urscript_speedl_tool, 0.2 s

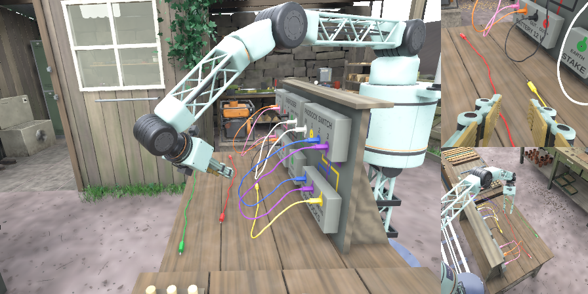R -10 369 826, 47 61 64, 81 -1 -59, 44. Camera 494, -1 32 95, 100 4 0

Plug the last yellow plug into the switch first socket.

speedl(in_tool([-0.032, 0.059, 0.239, 0.31, 0.46, -0.21]), a=5)
rq_move(192)
